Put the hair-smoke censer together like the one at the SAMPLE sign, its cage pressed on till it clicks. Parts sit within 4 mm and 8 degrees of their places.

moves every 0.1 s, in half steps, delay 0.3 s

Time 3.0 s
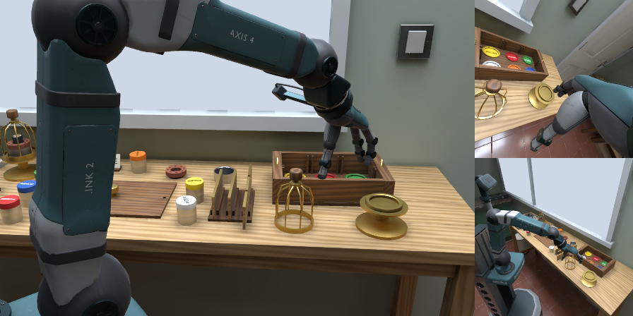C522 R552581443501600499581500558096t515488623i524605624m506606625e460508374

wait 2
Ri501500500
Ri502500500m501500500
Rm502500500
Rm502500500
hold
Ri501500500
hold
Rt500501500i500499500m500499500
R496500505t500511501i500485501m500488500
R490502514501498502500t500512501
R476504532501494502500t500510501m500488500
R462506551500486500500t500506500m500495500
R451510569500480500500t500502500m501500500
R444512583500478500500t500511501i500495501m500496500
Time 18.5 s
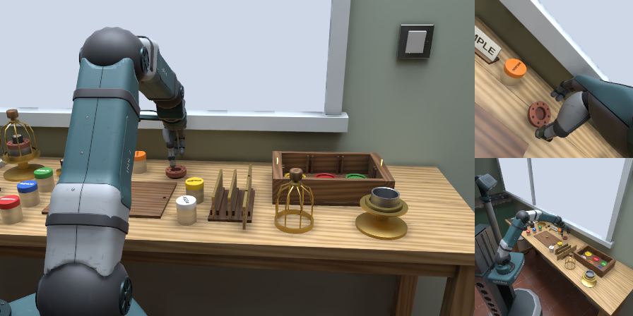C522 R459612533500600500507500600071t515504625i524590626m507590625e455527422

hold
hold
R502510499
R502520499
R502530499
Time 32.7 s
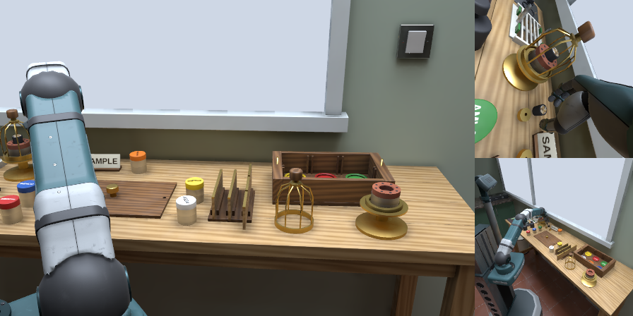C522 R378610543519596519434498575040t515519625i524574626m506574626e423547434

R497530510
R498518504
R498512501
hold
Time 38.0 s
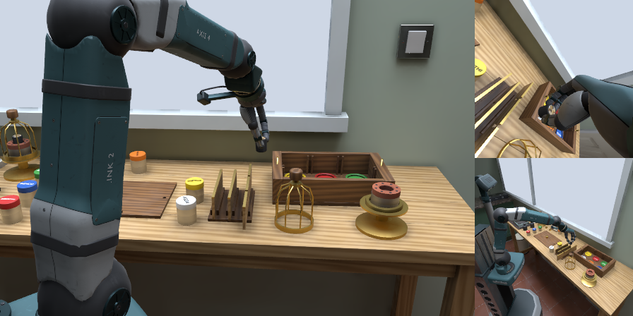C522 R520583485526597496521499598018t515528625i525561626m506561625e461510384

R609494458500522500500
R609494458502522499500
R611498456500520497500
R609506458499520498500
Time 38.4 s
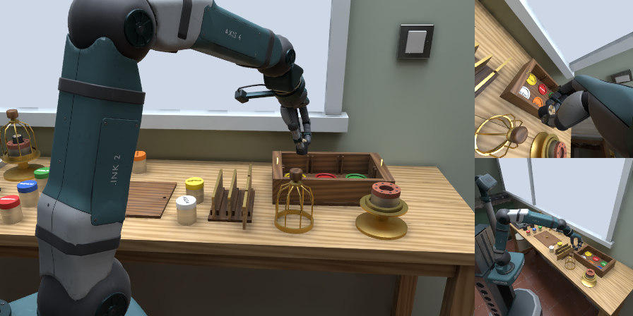C522 R542581476525597491536499593018t515528625i525561626m506561625e467511386

R608512459500520500500
R600522462500518500500
R589530467500514497500
R569538476500510497500
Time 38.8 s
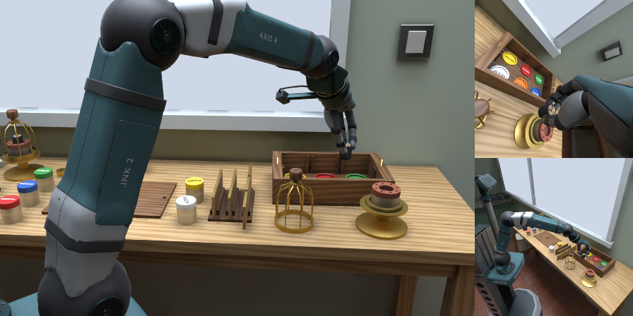C522 R564582467523597488550499587018t515528625i525561626m506561625e476514389

R547538484499506498500
R526530492500504500500
R511522495
R503510498
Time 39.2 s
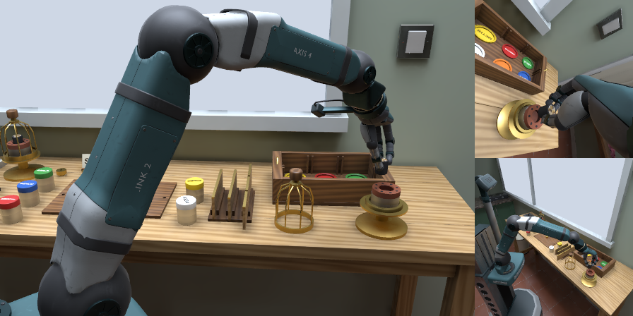C522 R579589462522596486556499583018t515528625i525561626m506561625e484518392

R502504499
hold
hold
hold
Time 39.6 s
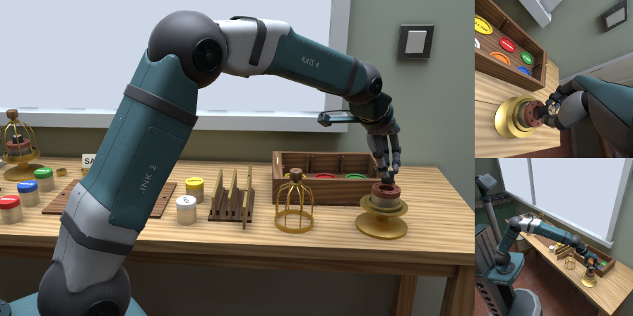C522 R580592462522596486557499582018t515528625i525561626m506561625e486519393

R498506501
R500512503
R500518503
R500520500
R500518500
R500514500
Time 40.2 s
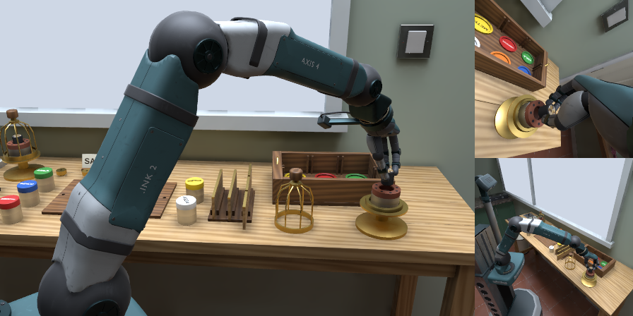C522 R580594462522596486557499582018t515528625i525561626m506561625e486520393

R500512500
R500510500
R500508500
hold
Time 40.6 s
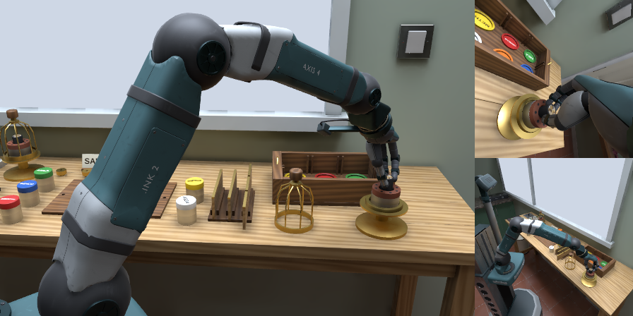C522 R580598462522596486557499582018t515528625i525561626m506561625e487520394

hold
R500500500
R500492497
R502482499
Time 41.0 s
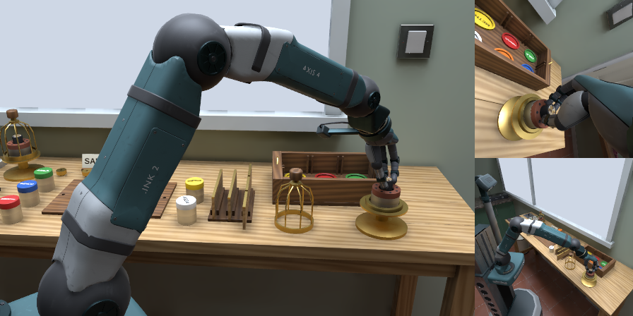C522 R580598462523596487557498582018t515528625i525561626m506561625e487520394

R502474499
R500478500
R500486500
hold
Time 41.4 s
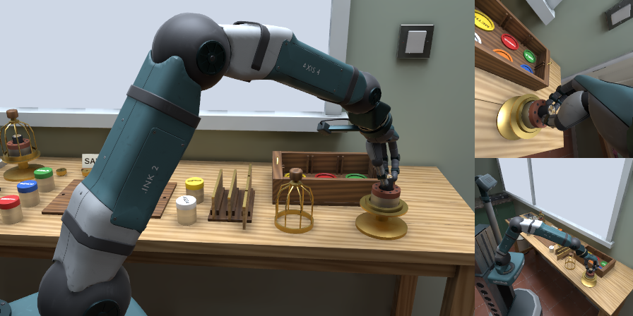C522 R580595462522596486557499582018t515528625i525561626m506561625e486520393

R500498500
hold
hold
hold
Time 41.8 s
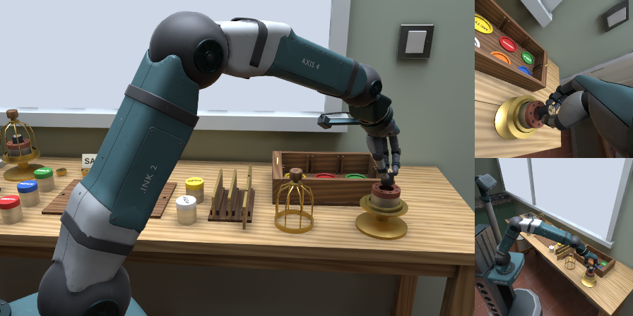C522 R580593462522596486557499582018t515528625i525561626m506561625e486519393

R499506498
R499512498499498498500
R499516498
R500518500
R500516500m500494498
R500512500
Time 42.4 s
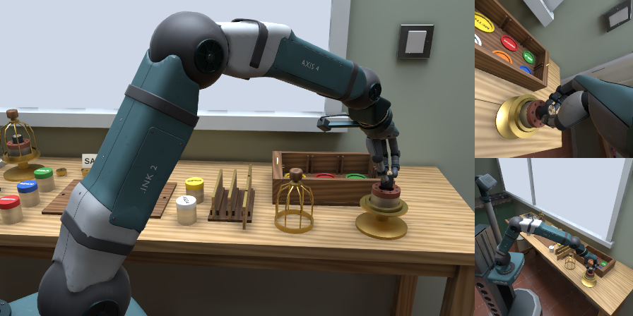C522 R580595462523596486557499582018t515528625i525561626m506561625e486520393

R500508500
hold
R500502500
hold
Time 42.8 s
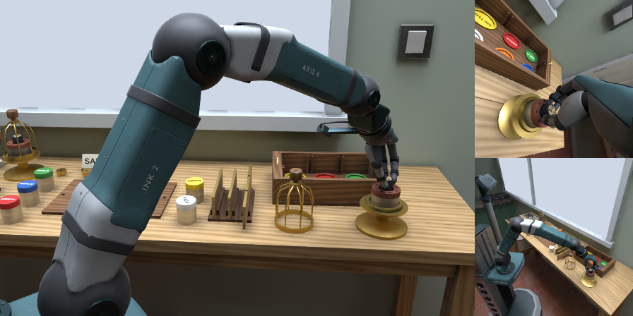C522 R580598462523596486556499583018t515528625i525561626m506561625e487520394

hold
Rt501510498i499494499m500497499
Rt499500500i500499500m500499500
Rt500498500i500502500m500502500
R500504500t501496500i500505500m500504500
Rt501494499i500511499m500510499
Ri500512499m500508500
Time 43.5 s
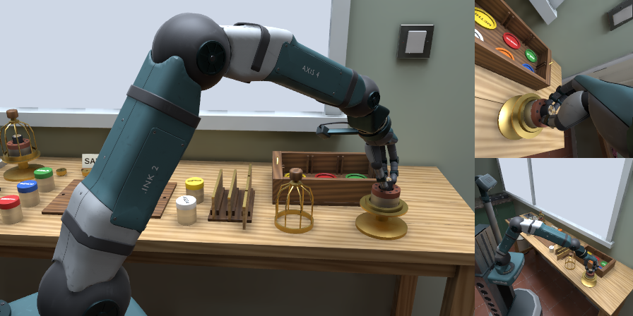C522 R580598462523596486557498582020t515526625i525561626m506561626e487520394

Rt500499499i499511499
Rt500502500i499507500
hold
Ri500498501
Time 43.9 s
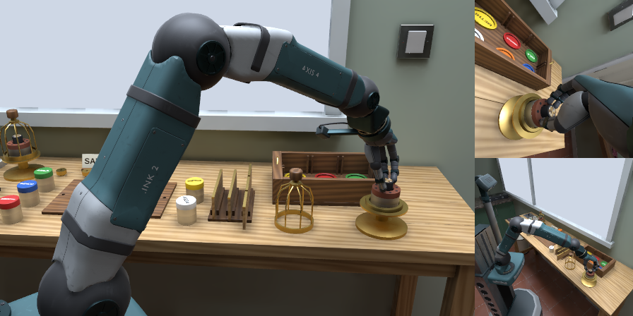C522 R580598462523596486556498583035t515520624i524570625m506570625e487520394

Ri500496501
Ri500496500
Ri500497500
R500492500t499498500i500501500m500502500
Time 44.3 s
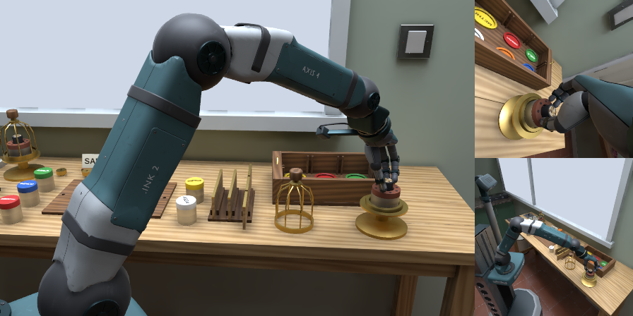C522 R580598462523596486556499583034t516522624i524573626m506571625e487520394

R500482500
R499470498m500502500
R497460500t500499500
R481462501502502503500
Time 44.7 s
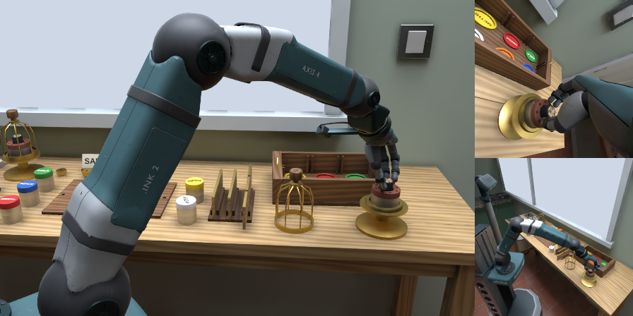C522 R580597462523596486556499583035t515521624i524572626m506572625e486520393

R456472504505502504500
R430482505509506509500
R409484505511512516500
R398484508514516520500
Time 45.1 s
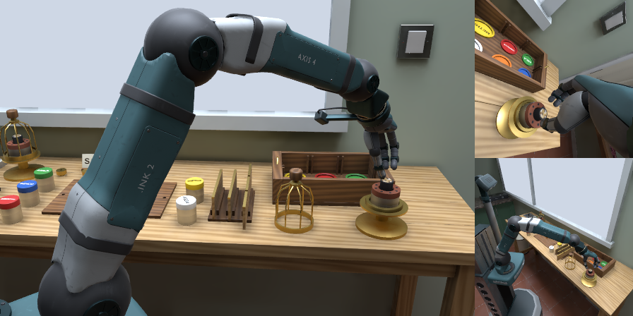C522 R576590462522597487557498582037t515521624i524573626m506573626e482517391

R394482508515518521500
R396486509512516521500
R402490510510510518500
R414494509505502511500
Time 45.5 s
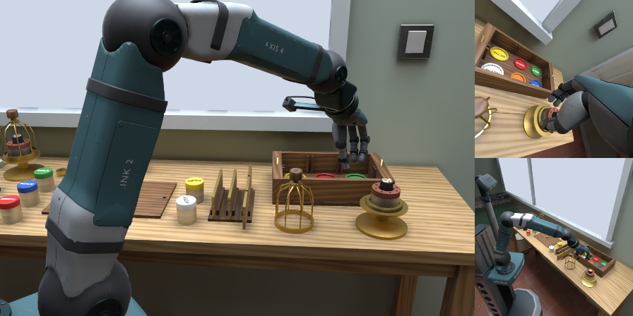C522 R555586464509599495566498575037t515521624i524573626m506573626e471512385

R427496507502494506500
R449500507500492503500
R467502506
R483504504500496500500
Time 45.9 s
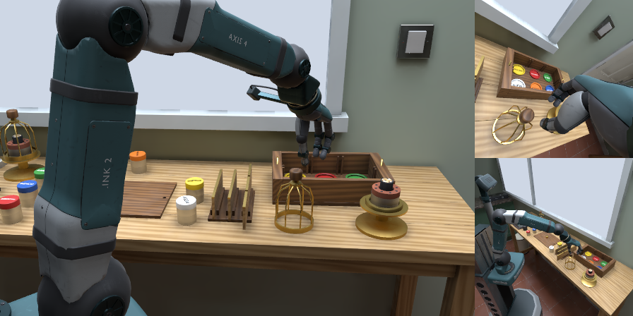C522 R537585466501600500568499574037t515521624i524573626m506573626e462509379

R490502502500498500500
hold
hold
hold
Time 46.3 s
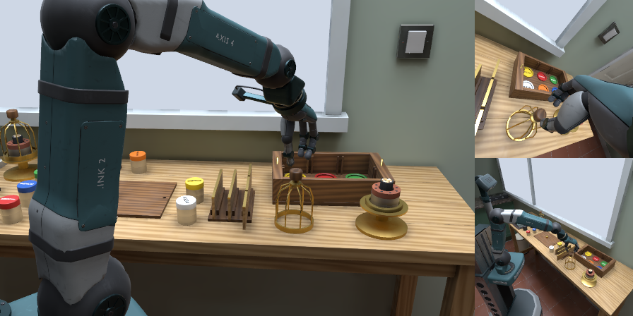C522 R533585466501600500565500576037t515521624i524573626m506573626e460509378

R500508500
R500516500
R500528500
R500534500
R497536500
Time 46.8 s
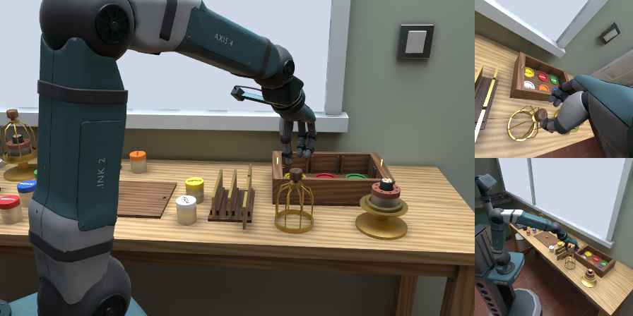C522 R532586466500600500565500576037t515521624i524573626m506573626e460509378

R500530500
R500522500
R500512500
hold
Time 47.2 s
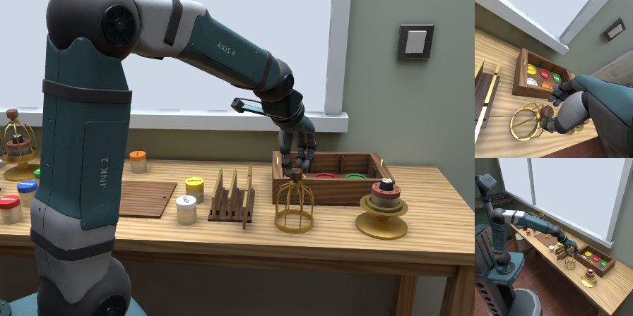C522 R532593466500600500565500576037t515521624i524573626m506573626e462509380

R500502500
hold
hold
R502498499t500506500i500494500m500495500
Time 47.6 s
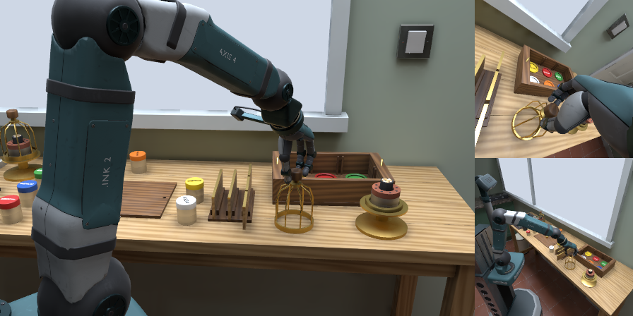C522 R532595466500600500565500576037t515521624i524573626m506573626e462509381

R503498498
R504500499500502500500i500494500m500494500
R503498500t500505500i500494500m500494500
R500490500t500504500i500494500m500494500
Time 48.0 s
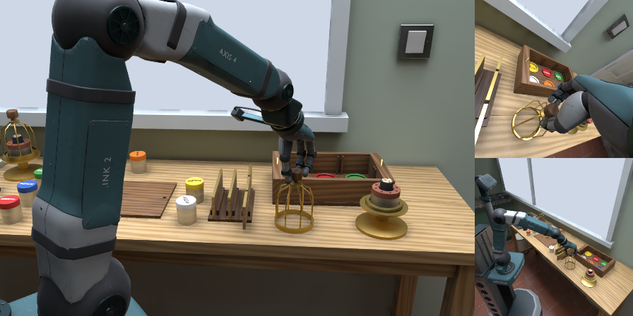C522 R532595466500600500566500576029t515525624i524569626m506569626e462509381

R502478499t500499500i500494500m500494500
R512464499500502500500t500503499i500497499m500498499
R525452497500504500500t501511497i499496498m500497498
R544438496500508500500t502519495i499494498m500495497
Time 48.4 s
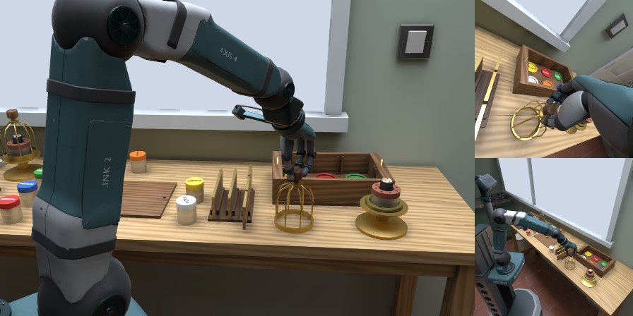C522 R533593466500600500566500575023t515526625i524564626m506564626e462509380

R559426493500510500500t502520494i499492497m499493497
R569422493500512500500i498491497
R575424492500512500500t501517495i498490497
R579426491500512500500m500492497
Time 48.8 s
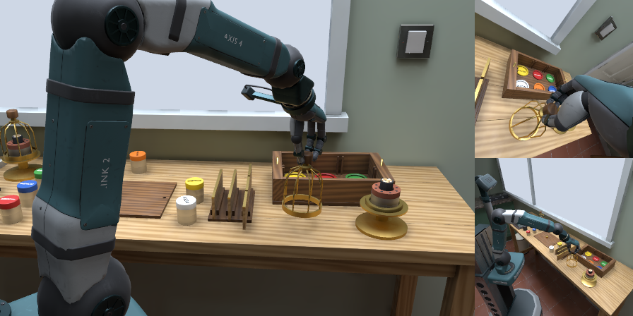C522 R541581466500600500570500572020t515529624i524564626m506563625e463509380

R582430492500512500500
R586444491500512500500
R591464490499512498500
R591484490500512497500
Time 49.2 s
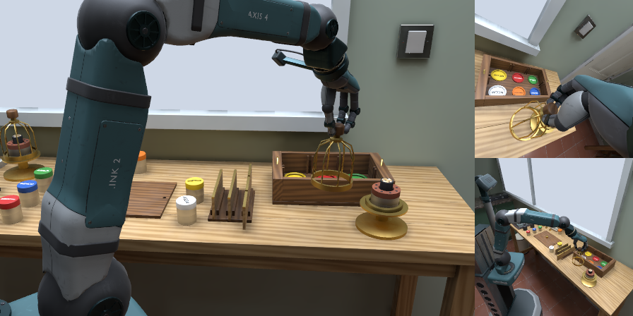C522 R557566464499600500576500565020t515529624i524564626m506563625e471512384

R582500492502510499500
R563510492500508500500
R544518493
R521518495500502497500
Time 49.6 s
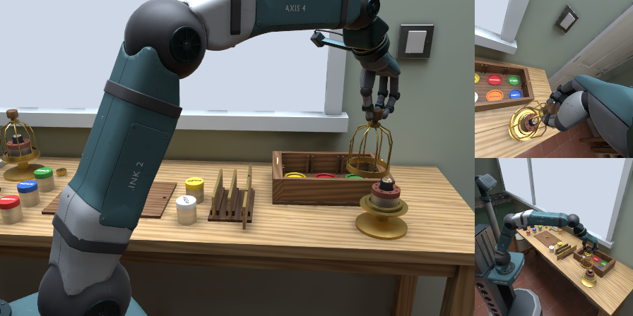C522 R574561463500600500581500559020t515529624i524564626m506563625e482517390

R508514497
R500508497
hold
R499502498
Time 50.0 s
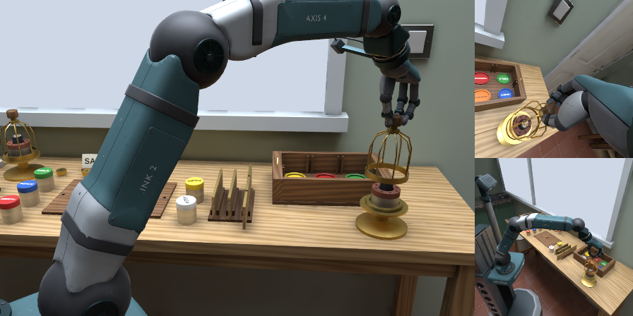C522 R580565462500600500582500557020t515529624i524564626m506563625e486519392

hold
hold
hold
R501506502
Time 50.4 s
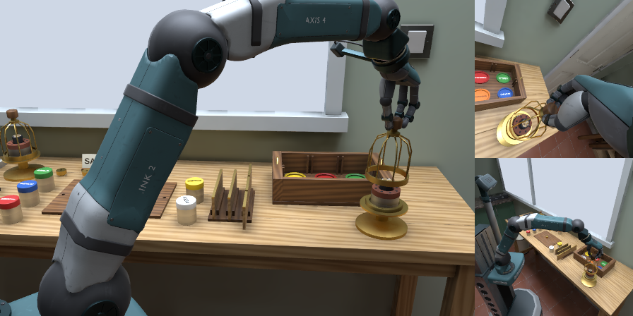C522 R580566462500600500582500557020t515529624i524564626m506563625e486519392

R503514500
R503528500
R502538499
R500542500
R500538500
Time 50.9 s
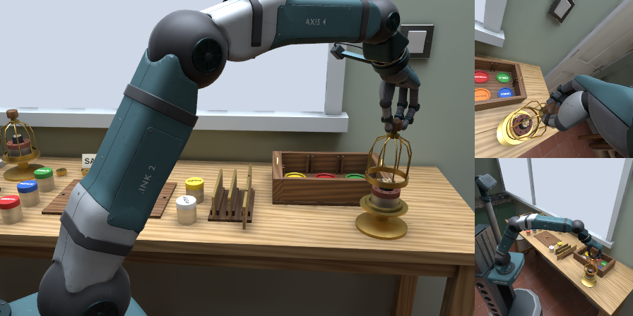C522 R581568462500600500582500557020t515529624i524564626m506563625e486519392

R500532500
R500526500
R500522500
R500516500
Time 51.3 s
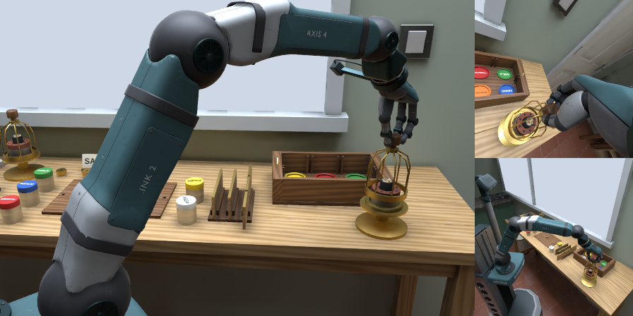C522 R581576462500600500582500557020t515529624i524564626m506563625e486519392

R500512500
hold
R500502500
hold
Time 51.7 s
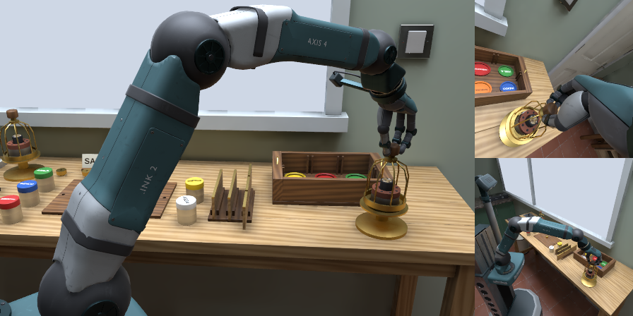C522 R581580462500600500582500557020t515529624i524564626m506563625e487519392

hold
R499506498
R496510498
R496516498
R497522500
R500528500
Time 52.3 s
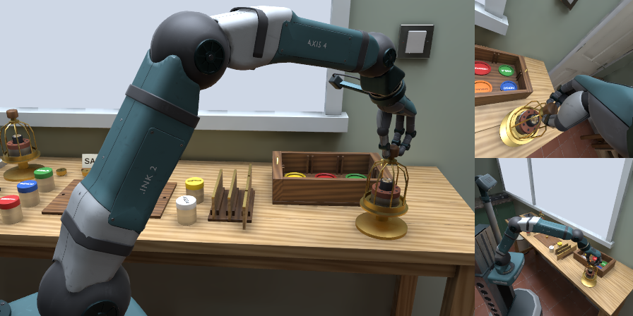C522 R581581462501600500582499557020t515529624i524564626m506563625e486519392

R500534500498500504500
R500540500
R500534500
R499532498
